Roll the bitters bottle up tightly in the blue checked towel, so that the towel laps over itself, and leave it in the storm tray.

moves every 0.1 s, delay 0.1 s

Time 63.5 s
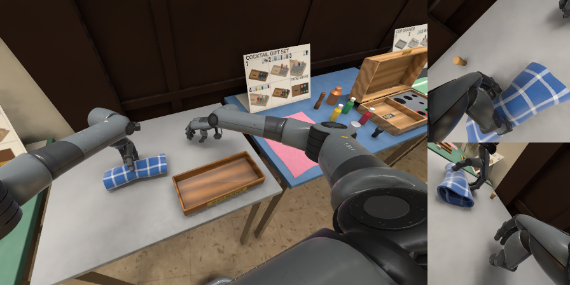C548 R478652394480598507408479532031t517523624i526570624m506570624r485570621e570582325 L419652356518585450530447421067t517496623i527413625m506413625r484413621e410570275

L494492517518500506500
L494493515517500506500t500495500
L495493512517500506500
L497491507513500504500t501494501
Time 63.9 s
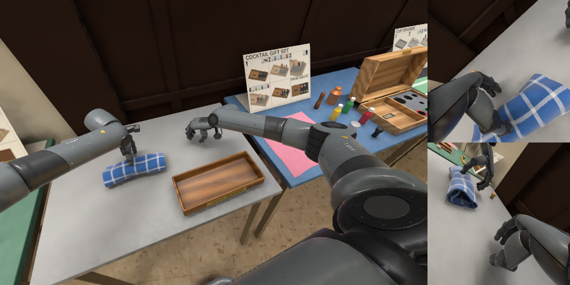C548 R478652394480598507408479532031t517523624i526570624m506570624r485570621e569582324 L416648363509596474534472410068t516497623i527413625m506413625r484413621e401568269

L500486501508500502500
L503485493507500502500t501497500
R500500500 L506489485510500503500t500500499
L507493479512500504500t500502500
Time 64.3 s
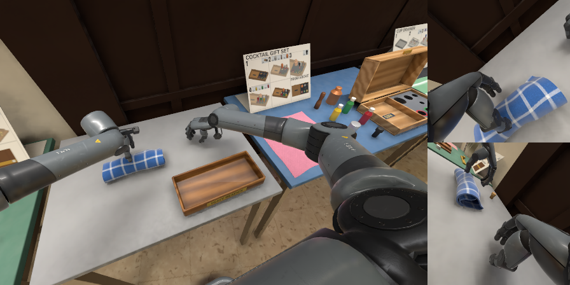C548 R478652394480598507408479532031t517523624i526570624m506570624r485570621e570582324 L416642362505599487535486407062t517491624i527413625m506413625r484413621e396567263

L507495477513500504500
L506495480511500504500
L506496484509500503500
L505498490506500502500
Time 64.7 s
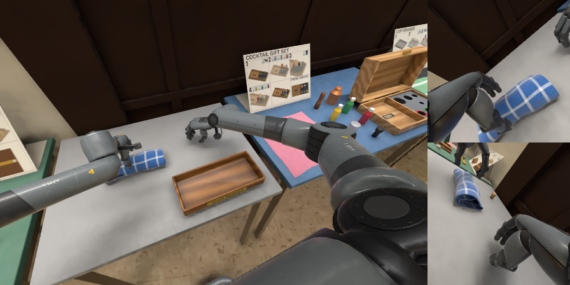C548 R478652394480598507408479532031t517523624i526570624m506570624r485570621e570582324 L419640355498600504535505406064t517494624i527413625m506413625r484413621e388569253

L503500496
hold
hold
hold
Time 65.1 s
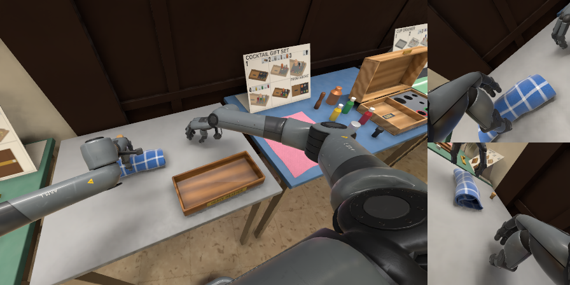C548 R478652394480598507408479532031t517523624i526570624m506570624r485570621e569582324 L420640353497600508535509407064t517494624i527413625m506413625r484413621e387570249

R505491502 L498500504496500498500t500507500i501494500m500494500r499493500
R511481504 L496501509490500496500t500508500i501492500m500492500r499492500
R516472505 L496501514487500495500
R520467506499501500500 L496503515485500495500
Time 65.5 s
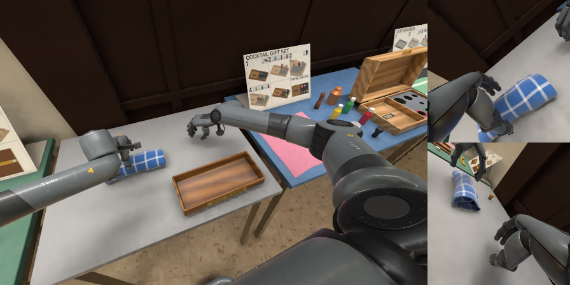C548 R481647395480598507408479532031t517523624i526570624m506570624r485570621e572580324 L419640355501600498535498406077t517500624i528406625m506406625r483406621e388569252

R530466505498503499500 L497508512484500495500
R539469502497506497500e530474494 L498514508485500495500
R545476499496509496500e532472490 L499520504488500496500e518503519
R549480497496511496500 L500524502492500497500e516506513
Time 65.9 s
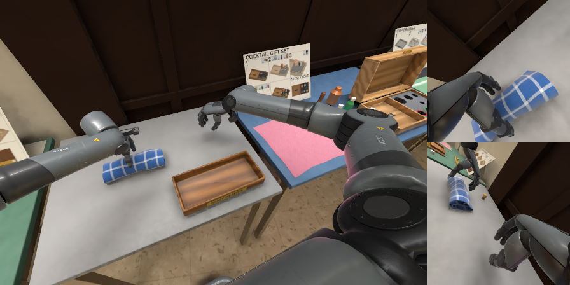C548 R495633397484598506410483539031t517523624i526570624m506570624r485570621e583571323 L418645359509597476534474410080t517502624i528405625m506405625r483405621e395566263

R550485495495511495500 L499522501
R547486495495510495500 L499519499
R529492497496507497500 L499511499500500500500
R510496499 L499504499
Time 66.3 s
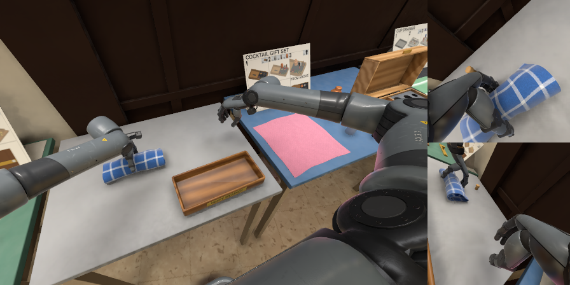C548 R516627396491600502416491553031t517523624i526570624m506570624r485570621e595561317 L417654359511595471533469411081t517502624i528405625m506405625r483405621e400570267

hold
hold
L500500500
R501500500 L501500500
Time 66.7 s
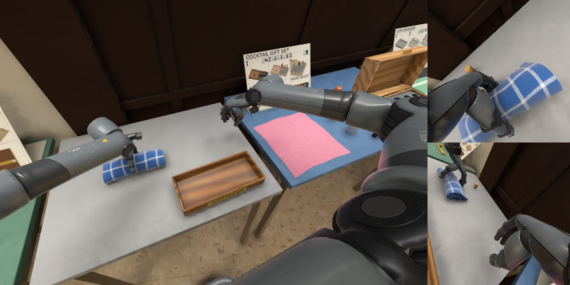C548 R517626395491600501416492554031t517523624i526570624m506570624r485570621e597559315 L417654359511595471533469411081t517502624i528405625m506405625r483405621e401570267

R513497499499503499500 Lt500496500i500505500m500505500r501506500
R532491497497507497500 L500501500t500490500i499510500m500510500r501512500
R547486496496510495500 Lt500490500i499511500m500511500r501512500
R552485495496512495500 L501501499t500490500i499511500m500512500r501512500
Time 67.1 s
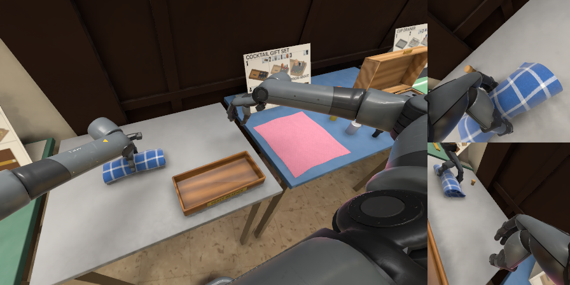C548 R526624395494600499420496560031t517523624i526570624m506570624r485570621e600556313 L418654359511595471533469411067t517495624i527412625m506412625r484413621e401571267

R552485495495512495500 Lt500491500i499511500m500512500r501506500
R550485495495512495500 Lt500491500i499510500m500505500r500505500
R548487496495511495500 Lt500502500i500500499r500505500
R542488496496509496500 Lt501486499i500507499m500505498
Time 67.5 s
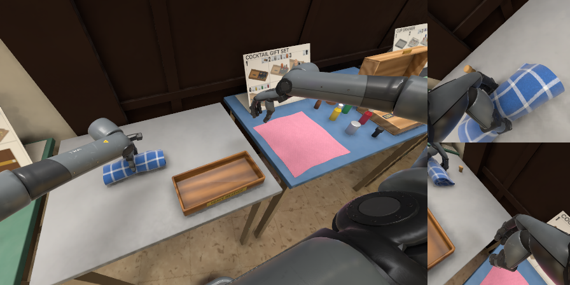C548 R548618393501600492433506574031t517523624i526570624m506570624r485570621e606545305 L418655359511595471533469411058t517494624i527419625m506419626r484420621e401571267

R534490497496508496500 L500495499501500501500t502469495i499516497m500510497
R527492498497506497500 L500488498503500501500t503456490i498523496m500513496
R518495498498504498500 L500479497506500502500t503456489i498524495m500515496r500505500
R508497498 L501471496509500503500t503456489i498525495m500516496r500506499
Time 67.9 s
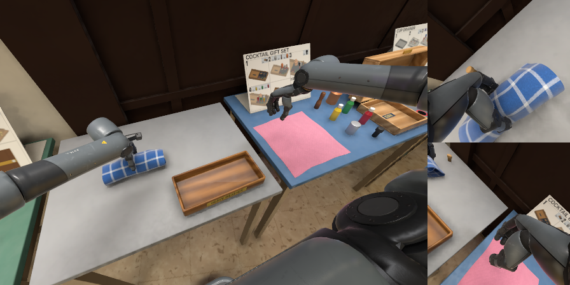C548 R562614392504599487441513580031t517523624i526570624m506570624r485570621e608539300 L418652358510596474534472410055t518491624i527419624m506420625r485421621e399570266

L502466495510500504500t503456488i498526495m500517496
L502462495511500504500t503455487i498527494m500518496r500507499
L502470497508500502500t503455488i498526495e487487487
R501500500 L501485498t503457489i498524495r500506499e495491497
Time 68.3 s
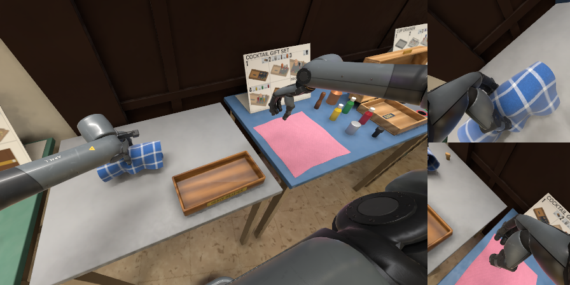C548 R563614392505599487442513580031t517523624i526570624m506570624r485570621e609538300 L418638358504599489535488407054t517492624i526421624m506421625r485422621e391565259

L501497499500500500500t503458490
Lt503462492i498521496m500516497r500505499
Lt502464493i498520496m500515497r500504499
Lt502466494i498518497m500514497
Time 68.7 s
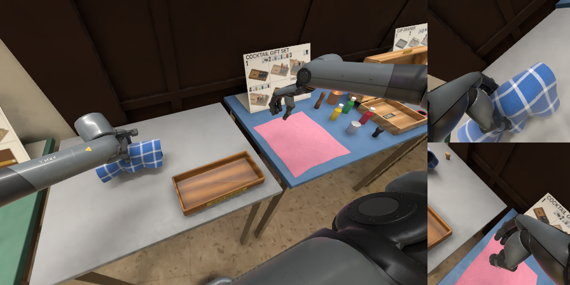C548 R563614392505599487442514580031t517523624i526570624m506570624r485570621e609538300 L418636357504599490535489407054t517493624i526422625m506422625r485422621e390563257

Lt502467494
L500498500
Lt502468495
Lt502463493i498520496m500515497
Lt503460492i498521496
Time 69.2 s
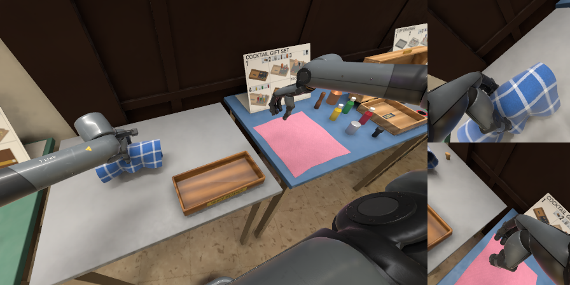C548 R563614392505599487442513580031t517523624i526570624m506570624r485570621e609538300 L418636357504599490535489407055t517493624i526422625m506422625r485422621e390563257

Lr500504500
Lm500515496
Lt503461492
hold
Lt503462492
Lt503462493i498520496
L506493498502500501500
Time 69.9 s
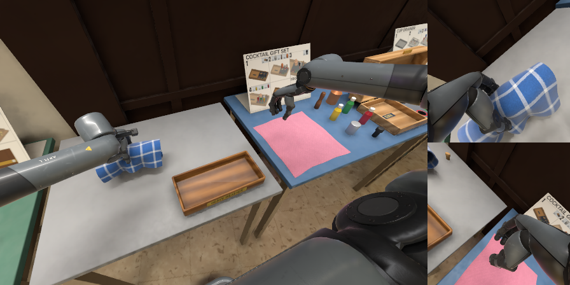C548 R563614392505599487442513580031t517523624i526570624m506570624r485570621e609538300 L418636357504599490535489407055t516493624i526422625m506422625r485422621e390563257

L516485495505500502500
L528478491508500503500
L536475489511500504500
L543478488512499504500
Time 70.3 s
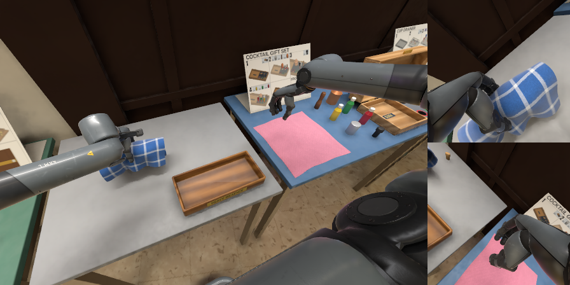C548 R563614392505599487442514580031t517523624i526570624m506570624r485570621e609538300 L425631356501600497535497407055t516493624i526422625m506422625r485422621e389563256

L547485488511499504500
L550492489510499504500e513510514
L552497489510499504500e519513519
L552500489510498504500e523515521
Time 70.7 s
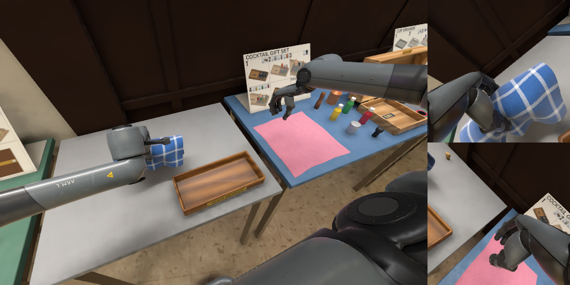C548 R563614392505599487442513580031t517523624i526570624m506570624r485570621e609538300 L444625352494599514536515408055t516493624i526422625m506422625r485422621e392566259

L552501489510498504500e528517522
L552499489510499504500r500505499e532516523
L552500488509498504500e536516522
L551501490509498504500e540514522
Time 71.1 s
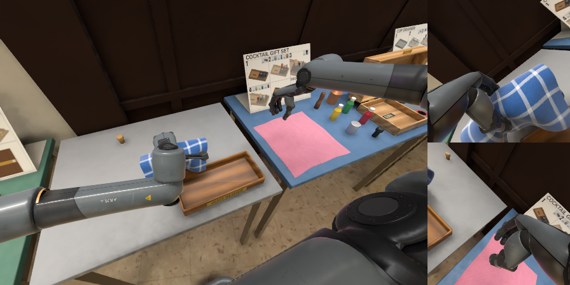C548 R563614392505599487442513580031t517523624i526570624m506570624r485570621e609538300 L467625348487595529537532413054t516493624i526423625m506423625r485422621e403573268

L552502491510499504500e544514520
L548506495509499504500e545514516
L543509500508499503500e544512512
L535511504507500502500e538509508
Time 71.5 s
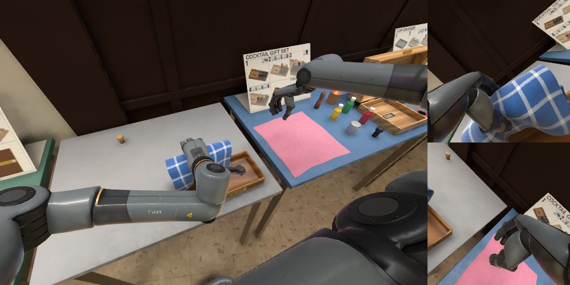C548 R563614392505599487442513580031t517523624i526570624m506570624r485570621e608538300 L488626346481589541537546419054t516494624i526423625m506423625r485423621e422580277

R499500499 L527512506505500502500e531507505
L515508504503500501500
L506503501t503462493
hold
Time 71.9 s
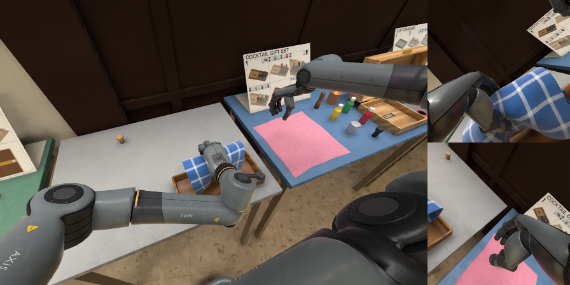C548 R563614392505599487442513580031t517523624i526570624m506570624r485570621e608538300 L500631348477585548536553423054t516494624i526423625m506423625r485423621e435583280

hold
Lm500514497
hold
hold
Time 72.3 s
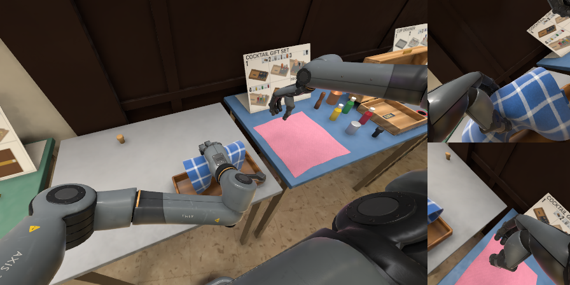C548 R563614392505599487442513580031t517523624i526570624m506570624r485570621e609538300 L500631349478585548536553423054t516494624i526423625m506423625r485423621e436583280

Lt503463493i499518496
hold
L499499500t502464494
L498504502501500501500i499517497m500513497
L497509504
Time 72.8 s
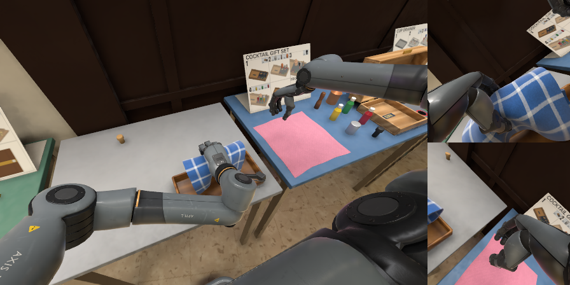C548 R563614392505599487442513580031t517523624i526570624m506570624r485570621e609538300 L500631349478585548536553423054t516494624i526424625m506423626r485423621e435583280

L498513503501500500500t503462493i499518496m500513496
L499514500t503461493m500514496
L501514495499500500500
L504513491498500499500i499519496
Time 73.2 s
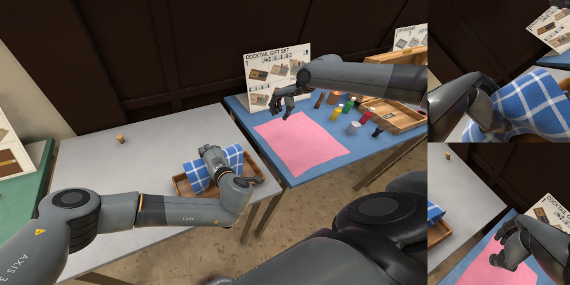C548 R563614392505599487442513580031t517523624i526570624m506570624r485570621e609538300 L499637350477584549535554424054t516494624i526424625m506423625r485423621e437585279

L505513488497500498500e503505498
L506514486496500498500
L506514486495500498500
L505513487494500497500
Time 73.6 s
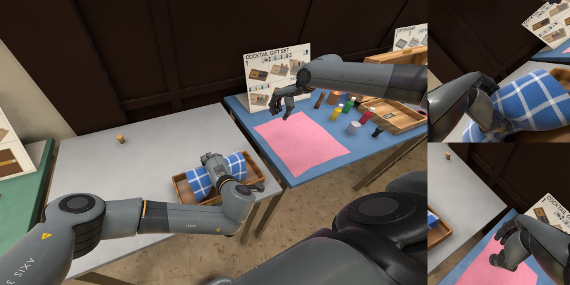C548 R563614392505599487442513580031t517523624i526570624m506570624r485570621e609538300 L502644345479587545537549421054t516494624i526424625m506423625r485423621e438588277

L505512488494500497500
L504512490493500497500i499518496
L503510493491500496500t503462493
L501509497489500495500t503463493i499517496m500513496
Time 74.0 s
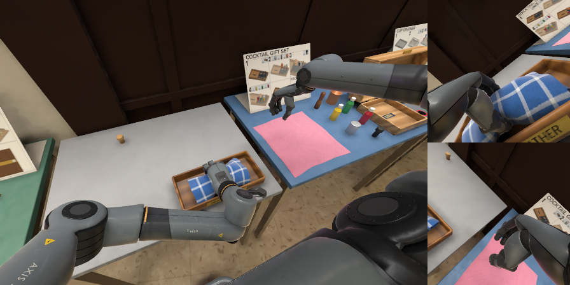C548 R563614392505599487442513580031t517523624i526570624m506570624r485570621e609538300 L504649340483592536539540417054t516494624i526423625m506423625r485423621e438591275

L499509501487500495500t503464494e495498500
L498508503485500494500t503464493i498519496r500504500e494497501
L497508505484500493500t503462492i498521496m500516496e494499500
L498508504485501494500t503460492i498522496e495500500
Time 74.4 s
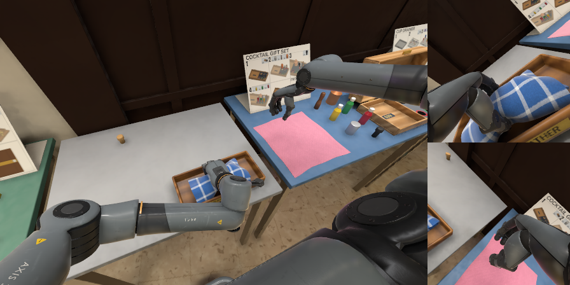C548 R563614392505599487442513580031t517523624i526570624m506570624r485570621e609538300 L504651341491598519542521411054t517492623i526422625m506422625r485422621e436590276

L499506502491501496500t503460491i498523495e498500500
L500505499496500498500e500501499
Le501501499
hold
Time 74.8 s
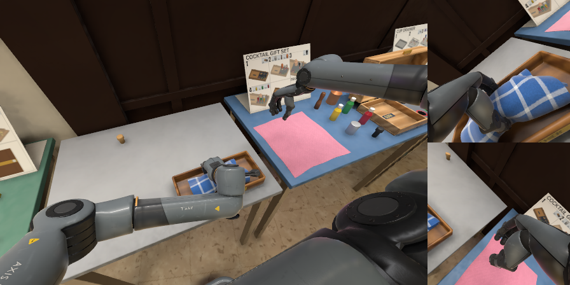C548 R563614392505599487442513580031t517523624i526570624m506570624r485570621e609538300 L503651342497600508542509410054t516492623i526422625m506421625r485422621e435590276

L501506498t503462492i498521496m500516496
L501504498t502473497i499512499m500508498r500499500
L501502498t501494501i500496501m500494500r499490500
Lt500508500i501486500m500486499r499485500
L500500499t500510500i501486499m500486499r499486499
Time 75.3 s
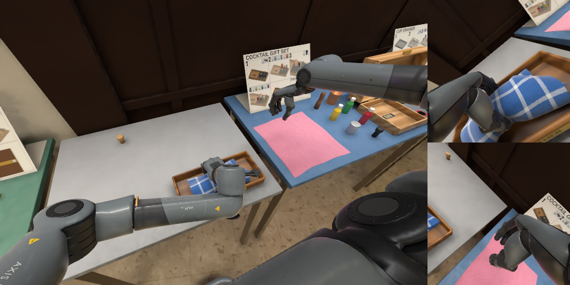C548 R563614392505599487442513580031t517523624i526570624m506570624r485570621e609538300 L503651342497600508542509410056t516491624i527419625m506418625r484418622e435590276

L500492499t500512499i501489499m500489499r499493499
L500484499t500505500i501494499m500496500
R499499500 L499478499t500501500i500499500m500501500
L498473498i500502500m500502500
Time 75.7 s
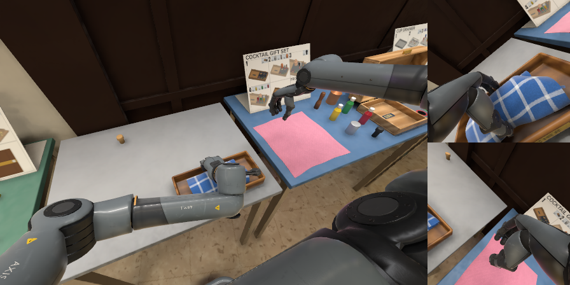C548 R563614392505599487442513580031t517523624i526570624m506570624r485570621e609538300 L503648341497600508542509410082t516502623i528404624m506404625r483405621e434589276

L496470497i500503500e492489505
L492469496t500499500e488488504
L484468495e482489501
L478466493
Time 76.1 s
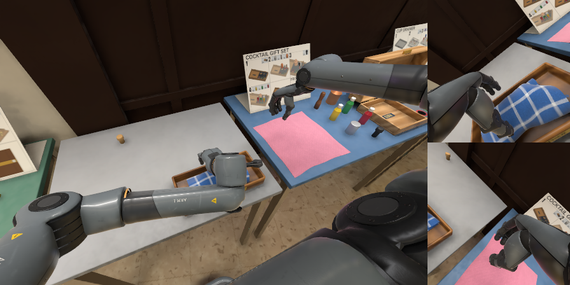C548 R563614392505599487442513580031t517523624i526570624m506570624r485570621e608538300 L501636340497600508542509410079t516501624i528406624m506406625r483405621e430585277

L474466491
L475468491
R501500499 L478472492
L484478494
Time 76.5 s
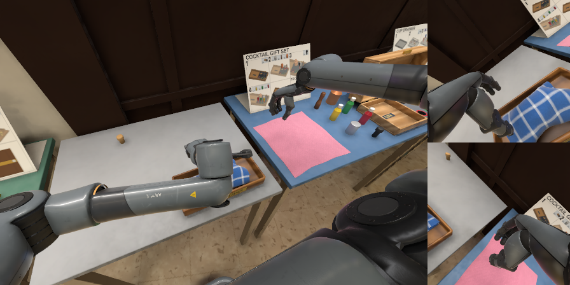C548 R563614392505599487442513580031t517523624i526570624m506570624r485570621e609538300 L491621337497600508542509410078t517500624i528406624m506406625r483405621e419582275

L491488497
L497496499500500501500e497495501
hold
hold
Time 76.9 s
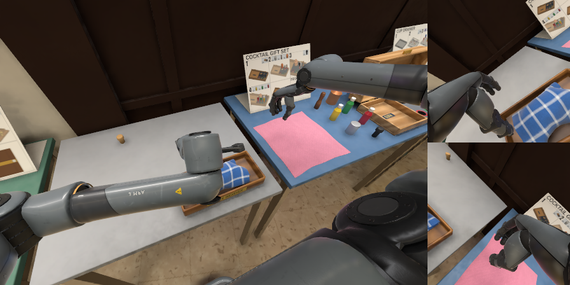C548 R563614392505599487442513580031t517523624i526570624m506570624r485570621e609538300 L487615335496600508542509410078t517500624i528406624m506406625r483405621e415579274

L506507503t500497500i500505500m500503500r500504500
L512515507499499499500t500495500i499507500m500505500r501506500
L517522510498498499500m500505500
L520527511498498499500t500499500i500502500m500501500r500503500
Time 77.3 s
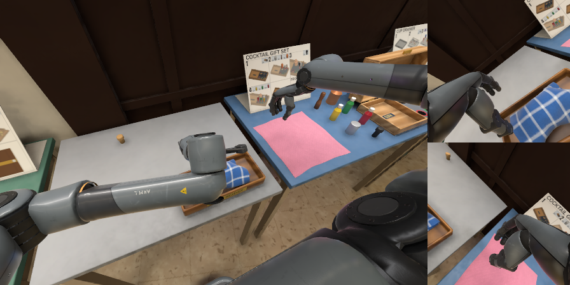C548 R563614392505599487442513580031t517523624i526570624m506570624r485570621e609538300 L489618337497600507543508410072t517498624i527410624m506408625r483409621e418580275

L523530513498498499500t500494500i500504500m500502500
L524532513498498499500t500498500i500500501r500501500e528507506
L520531510499498499500t500495500i500502500m500502500e524506504
L513530507t500501500i500498500e518507501
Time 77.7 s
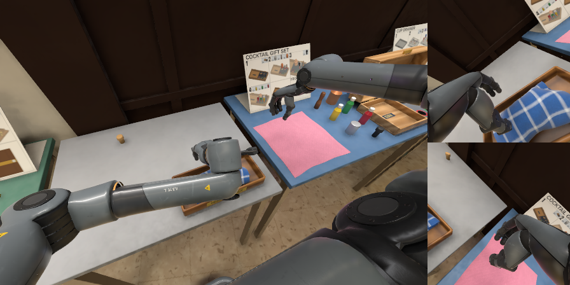C548 R563614392505599487442513580031t517523624i526570624m506570624r485570621e609538300 L499631342497600503546504411064t517493624i527414625m506411625r484412621e429584278

L506527503500499499500i500499500
L502524501
R498500500 L499522500
L499521500
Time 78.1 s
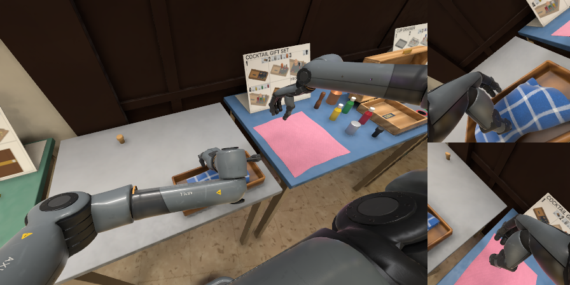C548 R563614392505599487442513580031t517523624i526570624m506570624r485570621e609538300 L502643344498600503547503412065t517494624i527413625m506412625r484412621e435587277

R500500500 L500518500
L501515500
L500509500
hold
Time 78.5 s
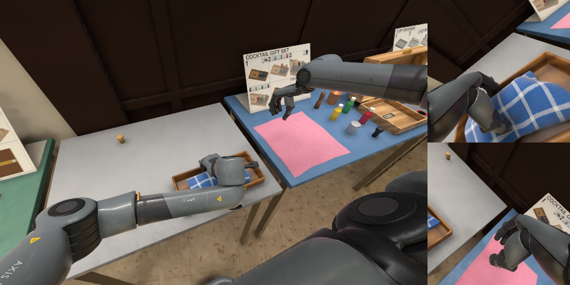C548 R563614392505599487442513580031t517523624i526570624m506570624r485570621e608538300 L503651344498600503547503412066t517495624i527413625m506412625r484412621e436590276

hold
hold
Lt500497500i500502500m500503500r500503500
Lt500492500i499508500m500508500r501509500
Lt500488500i499511500m500511500r501511500
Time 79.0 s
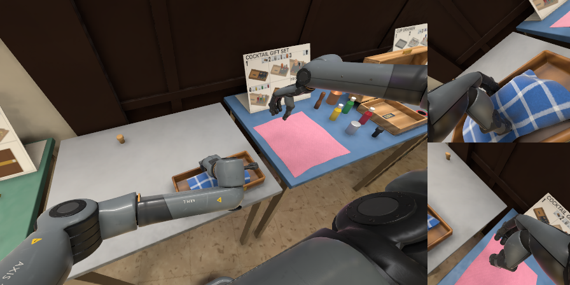C548 R563614392505599487442513580031t517523624i526570624m506570624r485570621e608538300 L502652344498600503547503412064t517494624i527414625m506414625r484414621e436590276

Lt500492500i500503500m500502500r500505500
L500501499t501474497i499511499m500506499r500504500
L500501499t503459492i499519497m500510498
Lt504455489i498523496m500513497r500506499
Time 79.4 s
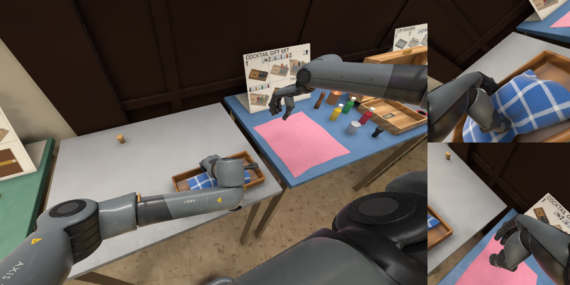C548 R563614392505599487442513580031t517523624i526570624m506570624r485570621e609538300 L502652344498600503547503412057t517491624i527419625m506418625r484418621e436590276

Lt504455488i498523495m500514497
L500500500i498524495m500514497
L500499500499500499500t504454487i498524495m500515497
L500497499498500499500t504455487i498524495m500515497
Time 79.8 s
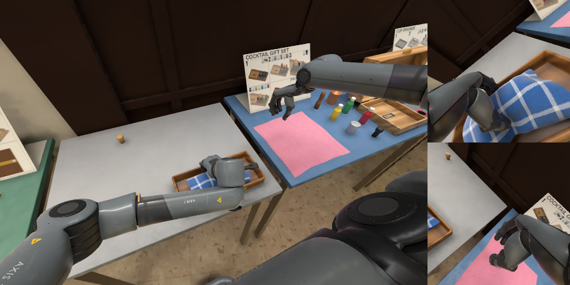C548 R563614392505599487442513580031t517523624i526570624m506570624r485570621e608538300 L503652344498600503547503412055t517490624i527420625m506419624r484419621e436590276

L501496498497500499500t504457488
L502495496497500498500t503460490i498521496m500514498r500505500e498496502
L503496493496501497500t503463492i498520497m500513498r500504500
R500499499 L503497492494502497500t502466493i499518497
